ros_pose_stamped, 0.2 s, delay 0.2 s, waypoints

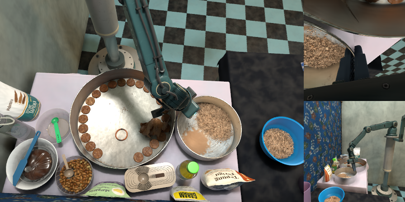R 427 359 564, -29 31 -90, -74 -67 0, 3. Camera 709 235 1262, -38 0 -93, -5 100 2
pose: {position: {x: 0.4270, y: 0.3592, z: 0.5643}, orientation: {x: -0.892, y: 0.396, z: 0.200, w: 0.087}}
gripper: {position: 0.0034}

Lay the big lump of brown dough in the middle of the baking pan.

pose: {position: {x: 0.4333, y: 0.3527, z: 0.5643}, orientation: {x: -0.904, y: 0.368, z: 0.199, w: 0.084}}
gripper: {position: 0.0000}
